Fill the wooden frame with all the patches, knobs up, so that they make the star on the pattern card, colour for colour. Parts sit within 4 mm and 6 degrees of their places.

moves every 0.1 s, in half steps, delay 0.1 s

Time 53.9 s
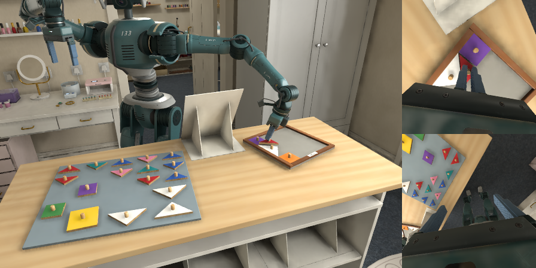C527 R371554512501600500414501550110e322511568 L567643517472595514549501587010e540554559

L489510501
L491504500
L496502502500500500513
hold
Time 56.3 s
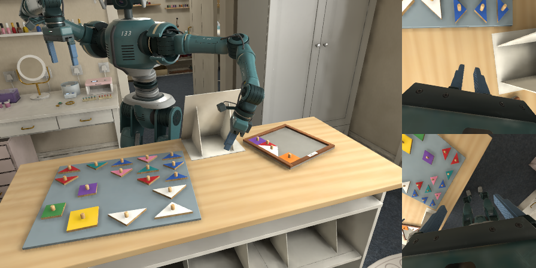C527 R371554512501600500414501550110e322511568 L516626472459591502505501600023e537550542

L394498451500472504500
L391500454499472503500
L392502456497472504500
L391502459498472505500
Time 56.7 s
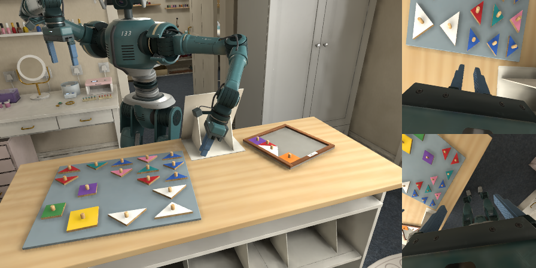C527 R371554512501600500414501550110e322511568 L494626462457590493485500599023e534549535

L392504461498472505500
L391506462499472503500
L393508462499470503500
L391508463497470504500
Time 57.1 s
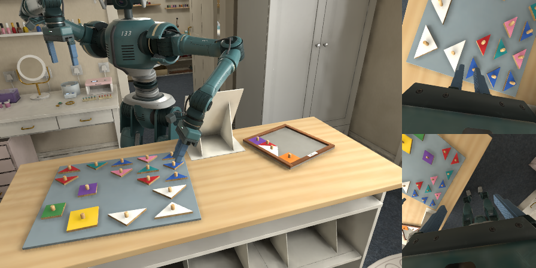C527 R371554512500600500414501550110e322511568 L475627455457589485468500595023e529550525

L391508463498470505500e455506438
L393508462498472505500e447500435
L392508461497470504500
L395512462497470504500
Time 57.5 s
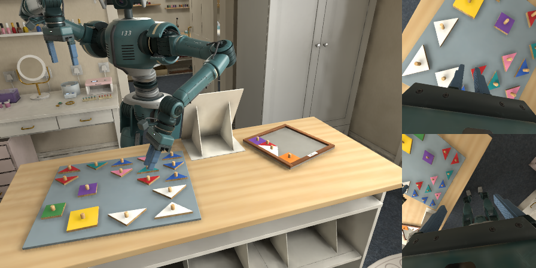C527 R371554512500600500414501550110e322511568 L449629446460588475447500585023e520551512

L393512462497470504500
L394512460497470504500
L393512458497470504500
L398514458497472504500
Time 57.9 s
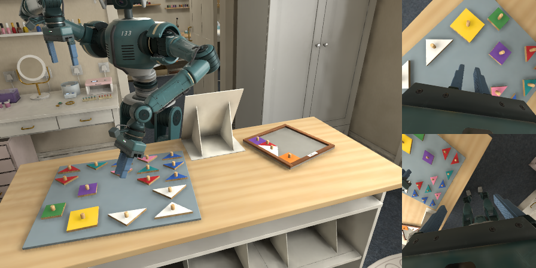C527 R371554512500600500414501550110e322511568 L427632438465587465430500571023e504553499

L398514458496472505500e399514460
L399516457496472505500e391516466
L399514455496472505500
L400516454495472503500
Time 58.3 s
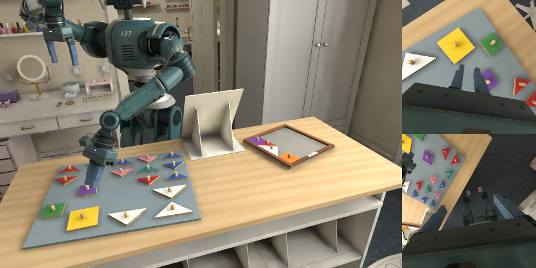C527 R371554512500600500414501550110e322511568 L406635429470585456417500556023e482556490

L399518455495472503500
L401518456495474503500
L419516465495478503500
L443512475496484500500
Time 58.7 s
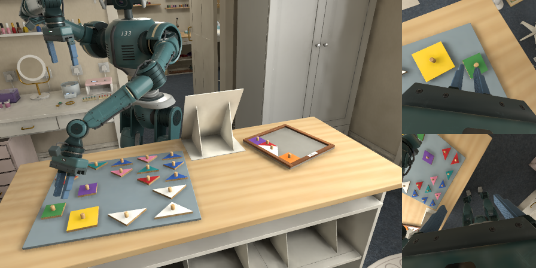C527 R371554512500600500414501550110e322511568 L387638421476583449409499542023e456563489

L473506487
hold
hold
hold
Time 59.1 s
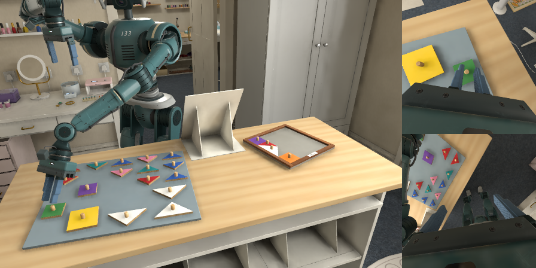C527 R371554512501600500414501550110e322511568 L379639418480582446406500535023e443567492

hold
hold
L502514499
L502526499500498500500
L500530500
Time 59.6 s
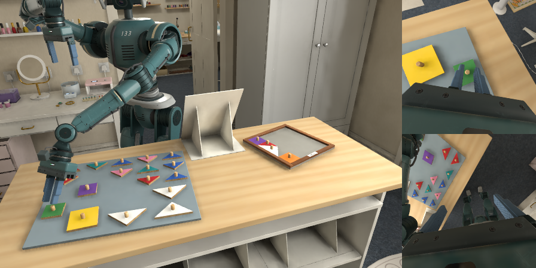C527 R371554512501600500414501550110e322511568 L380641417480582446406500535023e443567493

L500522500500500500477
hold
hold
hold
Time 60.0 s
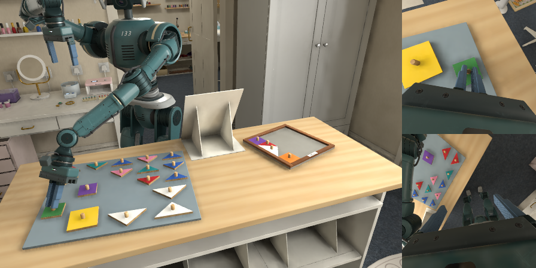C527 R371554512501600500414501550110e322511568 L379645417480582446406500535011e441571494

L500494500
L500470500
L502450499
L502460499
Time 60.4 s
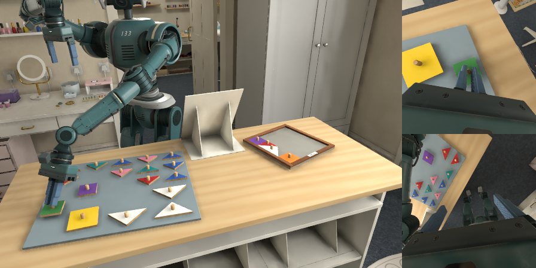C527 R371554512501600500414501550110e322511568 L379641417480582446406500535011e442569493

L500486500
hold
hold
hold
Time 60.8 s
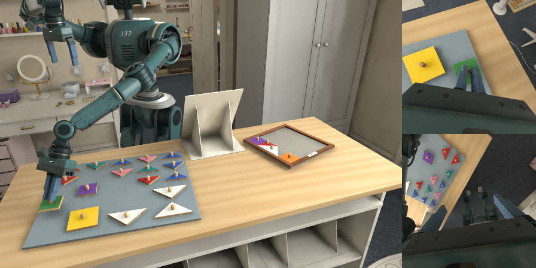C527 R371554512501600500414501550110e322511568 L379637417480582446406500535011e444566492

hold
L531498500500492500500
L565496500500484500500
L597494500501478502500
L607492504501474502500e585470486
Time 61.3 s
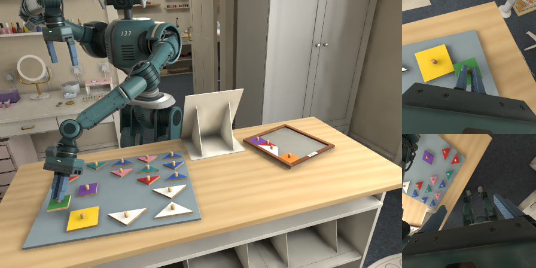C527 R371554512501600500414501550110e322511568 L388637417484582444404500528011e450564490

L619494504500470500500
L618494507500468500500
L621496508502468499500
L618494507502468499500
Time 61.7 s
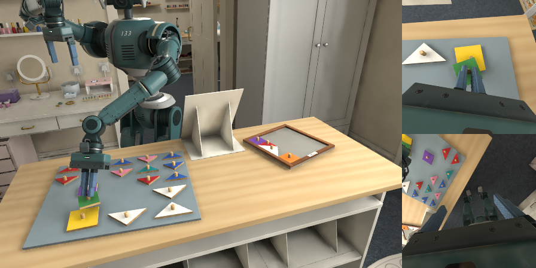C527 R371554512501600500414501550110e322511568 L413635419496581442400499506011e469559489

L616496508502468499500
L619496509500466500500e568484515
L621496512500466500500
L619496513500466500500
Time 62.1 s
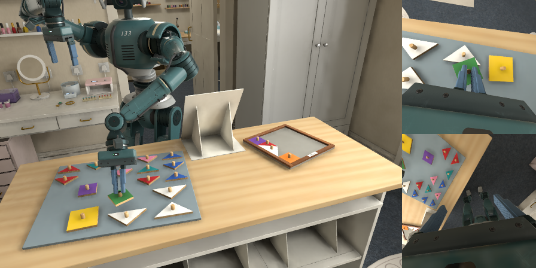C527 R371554512501600500414501550110e322511568 L437634420509582443402499483011e484556491

L617496514502466499500
L619496513502466499500
L617496514500468500500
L620496515499466498500
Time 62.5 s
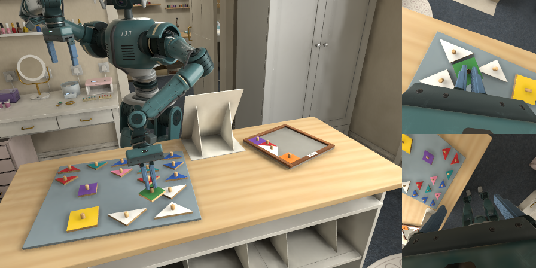C527 R371554512501600500414501550110e322511568 L462634423522582447409499460011e498555496

L619496518499466498500e549490529
L619496518500466500500e543490527
L616496517500468500500
L616498520502468499500
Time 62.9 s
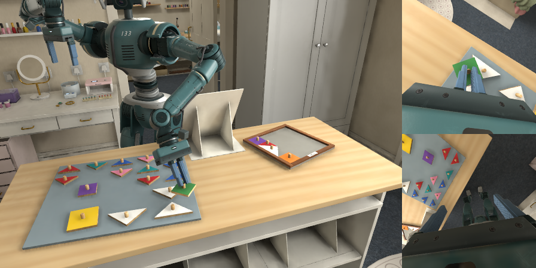C527 R371554512501600500414501550110e322511568 L487633427535582454421499439011e509553503

L616498521502468499500
L615496522500470500500
L617496523499470498500
L616496526499470498500
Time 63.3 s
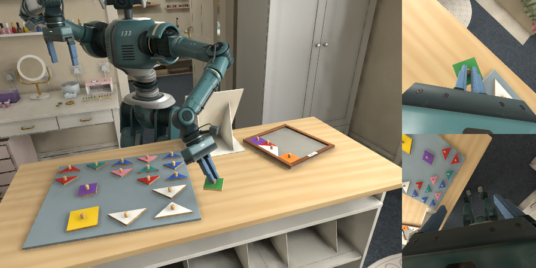C527 R371554512501600500414501550110e322511568 L511632432544582463437499423011e517552510

L615498527499470498500
L616498529500470500500
L614496529500472500500
L613496532500472500500
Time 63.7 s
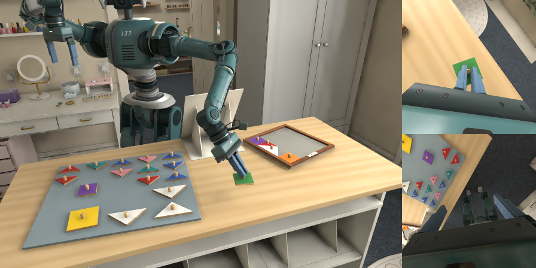C527 R371554512501600500414501550110e322511568 L535632438551582474455500411011e523552516

L611498538499472498500
L610498540499474498500
L608498544500476500500
L608498548500476500500
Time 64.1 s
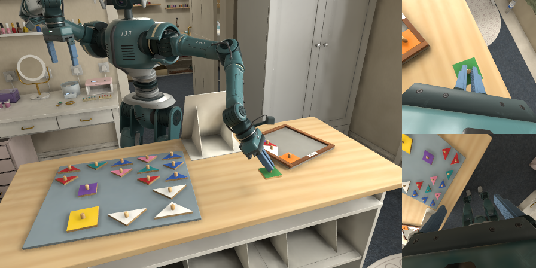C527 R371554512501600500414501550110e322511568 L558632445555582484473499404011e526552520

L605498552500478500500
L601498556501480497500
L596498565501482497500
L591500573500484500500
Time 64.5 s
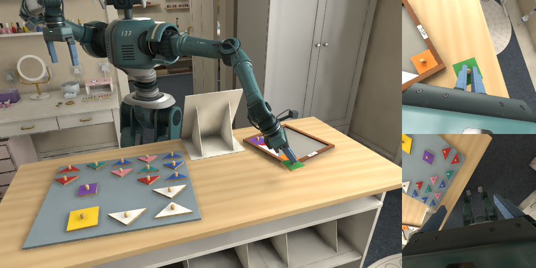C527 R371554512501600500414501550110e322511568 L577632455557582492486500401011e528551523

L581500580500486500500
Re500500500 L575502590500486500500e525492545
L563504596500488500500
L550506602500492500500
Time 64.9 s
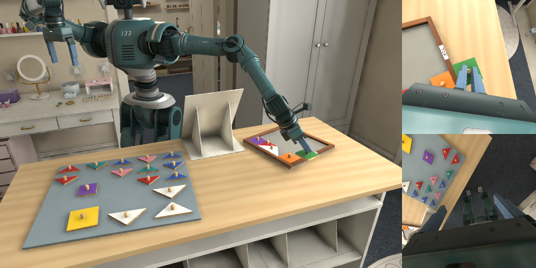C527 R371554512501600500414501550110e322511568 L596632474558582499499500400011e532550530

L538504611502494499500
L528504612e526476586
L516506611
L506508614499498503500
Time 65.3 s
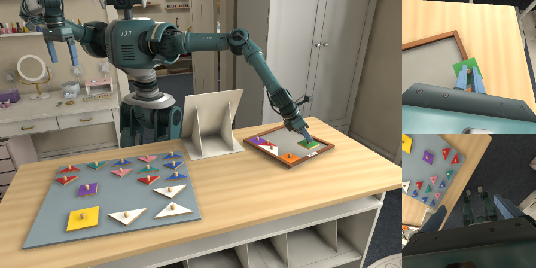C527 R371554512501600500414501550110e322511568 L603634496558581501502500400011e538546545

L498508615
L492508612
L487508615e500472579
L481510613e495476579
